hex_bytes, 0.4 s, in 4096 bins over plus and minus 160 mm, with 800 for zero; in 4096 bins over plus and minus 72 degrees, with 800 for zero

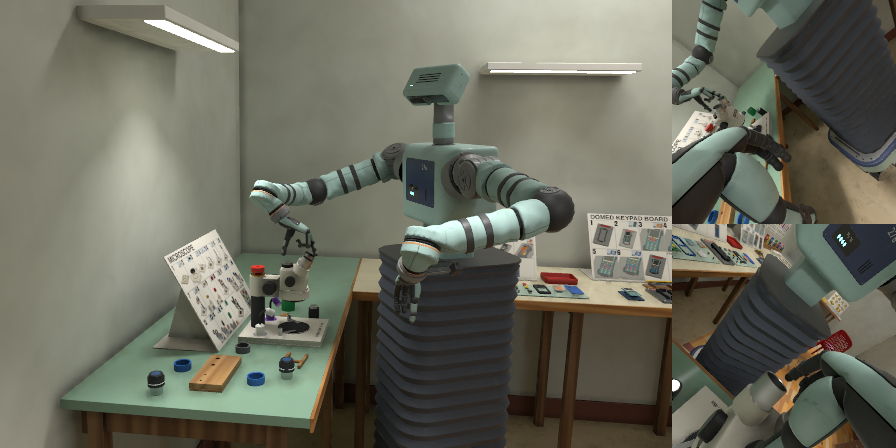R -99 380 1646, 4 100 1, 99 -4 -14, 59, tips 12 -10 103, 13 86 105, 5 37 62. L 164 411 1203, 0 100 0, 25 0 -97, 50, tips 13 -8 105, 20 -70 106, 5 -70 105. Base. Camera 631, 0 17 98, 100 -2 0

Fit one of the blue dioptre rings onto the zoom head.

BCD96B7DC8197FB9794148008008008008008008008008008037FC7FD80080080060C800800800800800800800800800800800800
